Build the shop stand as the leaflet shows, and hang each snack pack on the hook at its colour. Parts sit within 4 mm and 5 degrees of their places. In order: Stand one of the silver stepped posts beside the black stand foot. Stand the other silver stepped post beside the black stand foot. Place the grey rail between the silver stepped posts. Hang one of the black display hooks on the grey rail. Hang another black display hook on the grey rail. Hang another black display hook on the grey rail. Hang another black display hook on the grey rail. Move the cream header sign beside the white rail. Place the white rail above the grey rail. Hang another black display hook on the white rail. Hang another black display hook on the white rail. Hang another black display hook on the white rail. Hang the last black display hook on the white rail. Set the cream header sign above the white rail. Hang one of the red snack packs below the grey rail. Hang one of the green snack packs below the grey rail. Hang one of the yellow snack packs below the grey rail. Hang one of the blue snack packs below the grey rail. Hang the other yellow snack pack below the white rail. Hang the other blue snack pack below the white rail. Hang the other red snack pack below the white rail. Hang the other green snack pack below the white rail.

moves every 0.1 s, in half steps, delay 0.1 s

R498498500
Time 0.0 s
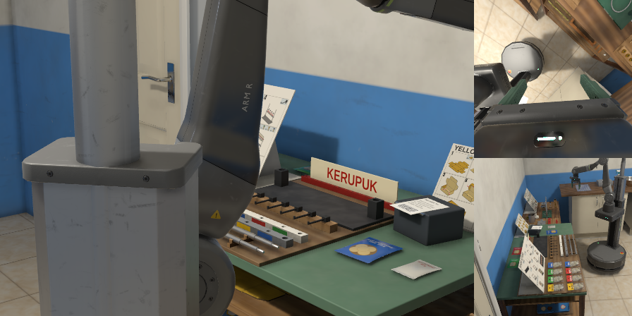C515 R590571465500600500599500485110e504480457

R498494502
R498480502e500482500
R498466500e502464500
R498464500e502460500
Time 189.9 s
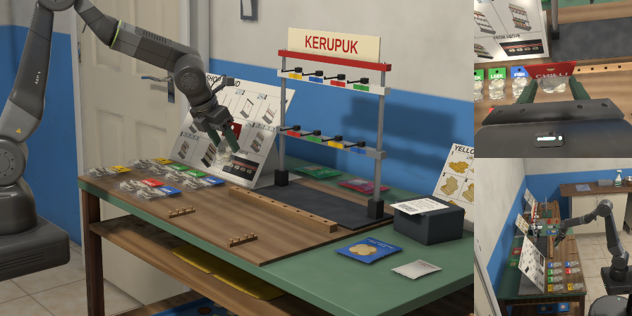C515 R496614711544582536564500423063e393513690

R596506493522502471500
R585504498522500475500
R574504504517500480500
R559502514510500487500
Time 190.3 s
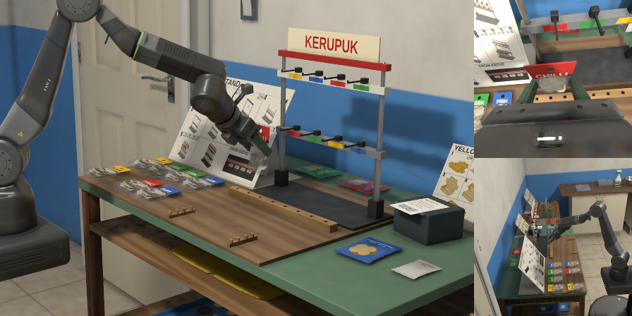C515 R516615710558567547563500422063e406519687

R541500522505498495500
R523498521
R512500514502500498500
hold
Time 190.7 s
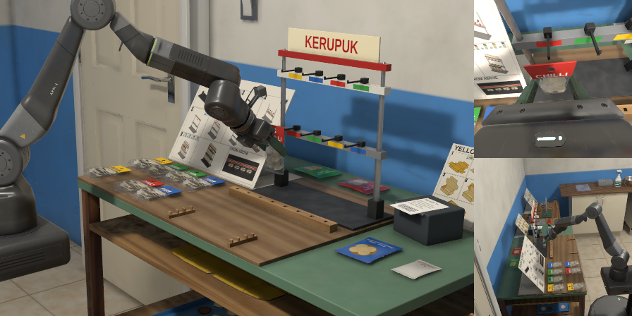C515 R522616713559565548563500423063e411522688

R500498502
hold
hold
hold
hold
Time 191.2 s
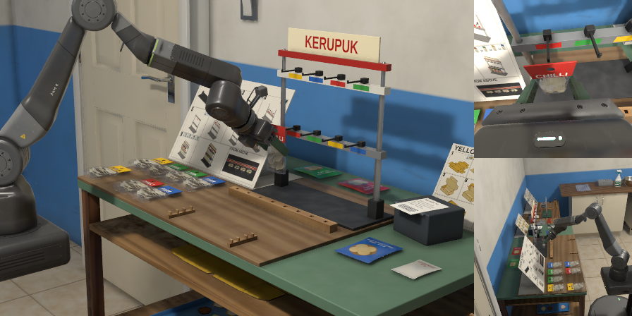C515 R523616714559564549563500423063e411523688

R496498501
hold
R496496501
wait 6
R498498502498500502500
R501500504
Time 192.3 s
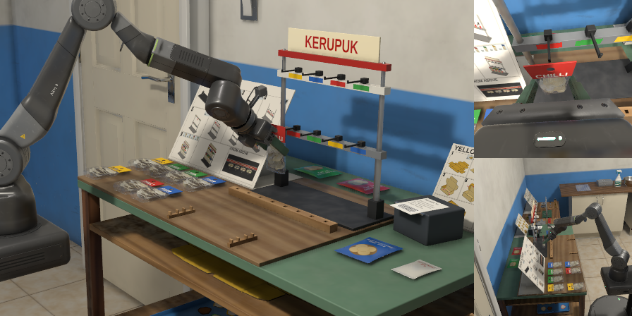C515 R523615714559564549563500423063e411523688

R507500509498502502500
R512498514
R516498518
R520498519
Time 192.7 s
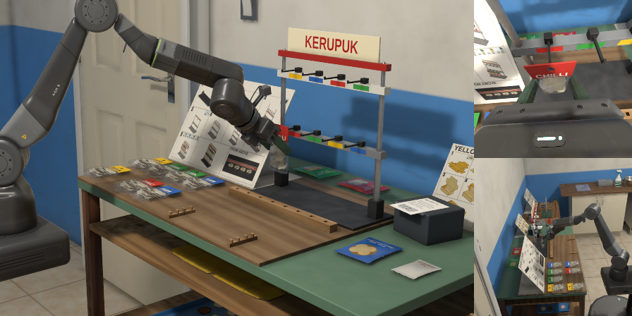C515 R526616717559566547563500422063e413524690

R520498517500500498500
R516500516502500498500
R512500514503500496500
R509498509
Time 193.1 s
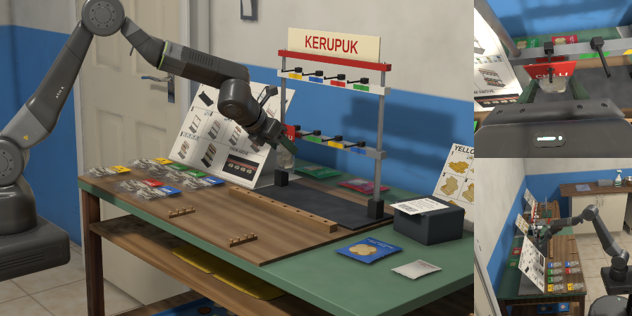C515 R530616720560564548563500422063e416527692

hold
hold
R498498500
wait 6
R498500502
R498502502
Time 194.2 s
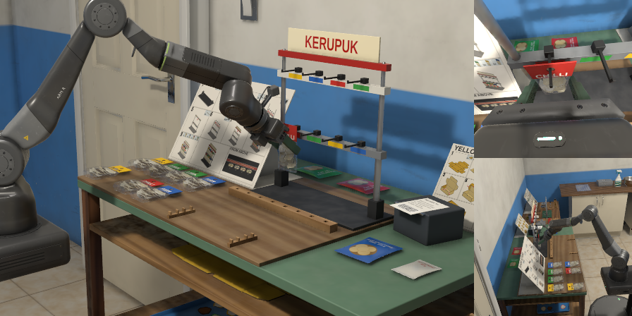C515 R531616721560564548563500422063e417527692

R496502499
R496502499500500500510
R498500500500500500504
hold
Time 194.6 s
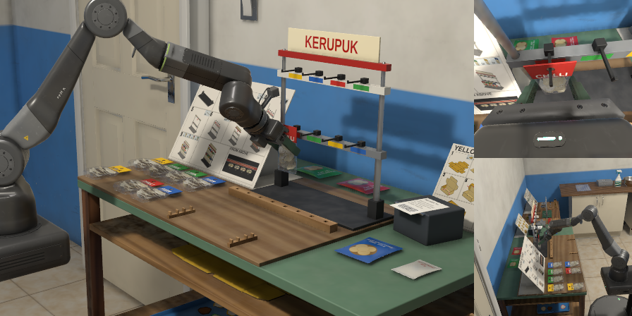C515 R531617721560564548563500422063e417527692

hold
hold
hold
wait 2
R489498494
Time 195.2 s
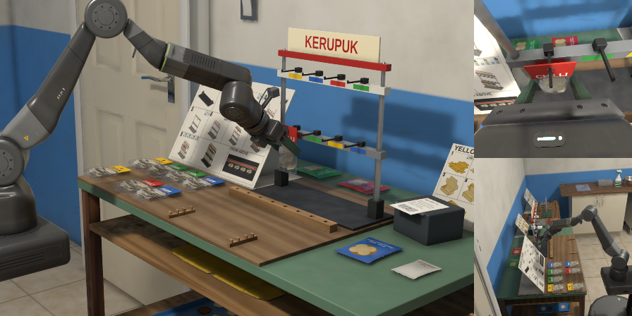C515 R531617721560564548563500422067e417527692

R480498487
R467498475
R458498468500500500509
R444496468498500502500
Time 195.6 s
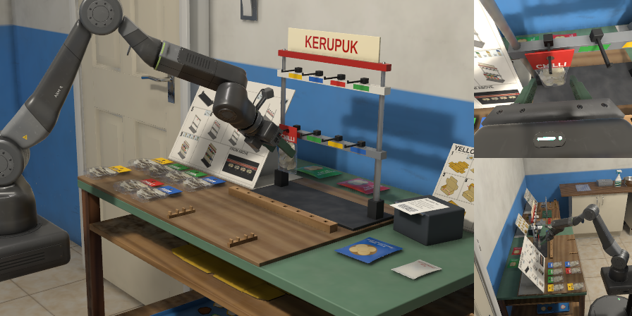C515 R525617716560564548563500422067e413524689

R433496473495498505500
R421494487490500513500
R409494500483500520500
R399492512480500526500
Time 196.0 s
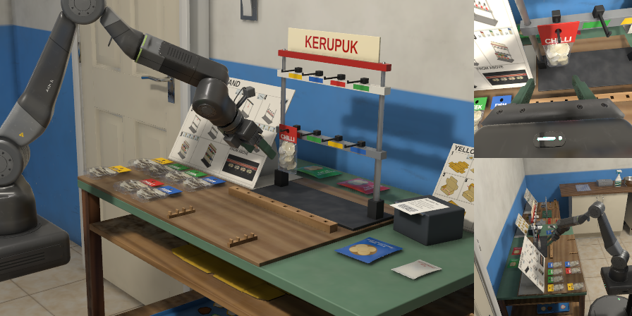C515 R508617712554573543563500422076e402517689

R395490516478500527500
R392490519476500529500
R390490519476500529500
R391488517476500529500
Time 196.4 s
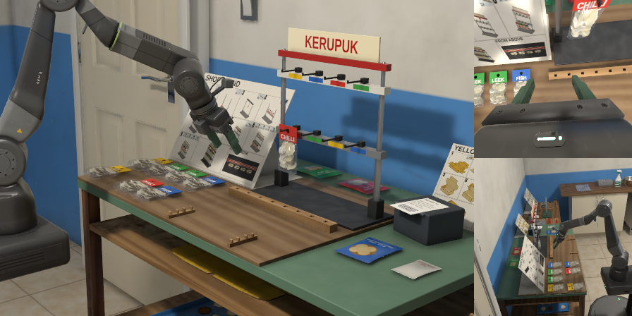C515 R488615716539586531563500422076e390512692

R391488517478500529500
R394490522478500529500
R399494526476500529500
R416502539476500529500
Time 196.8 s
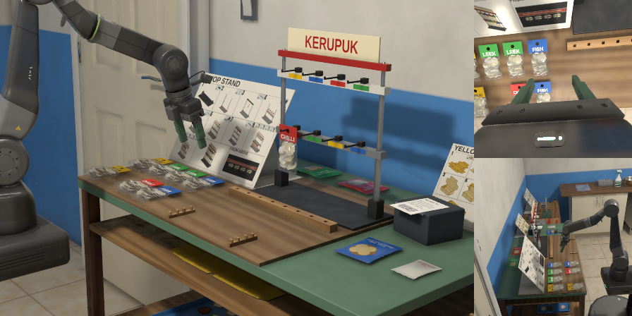C515 R465613720520597516563500422076e377508693

R436514556476500529500
R457528575478500529500
R470536587478500529500
R475538591478500529500
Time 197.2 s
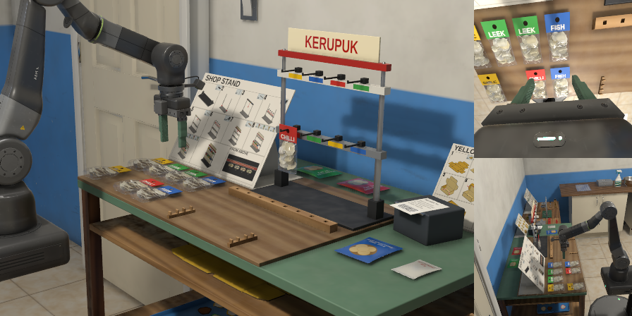C515 R452618735496600496563499422076e382512705

R475536591478500529500
R475536591478500529500
R475536589478500529500
R478536588478500527500
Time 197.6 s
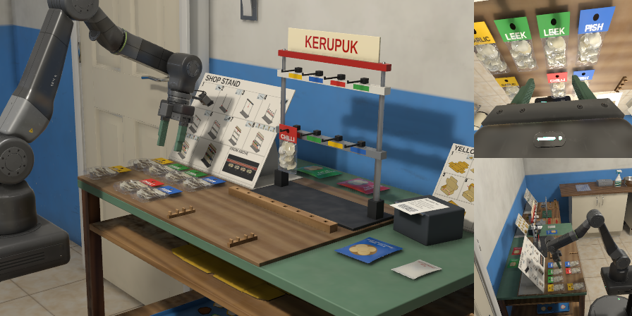C515 R447626756475594478563499422076e395523725

R479534582480500526500
R481534564485502520500
R488532545490502515500
R493522523495500509500
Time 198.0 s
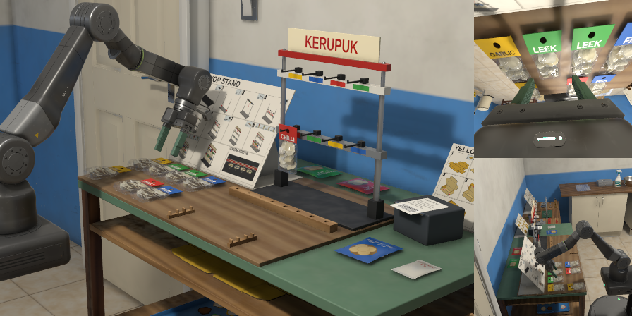C515 R443633770461586468563499422076e401535738

R497514506
R498506500
R498502498
hold
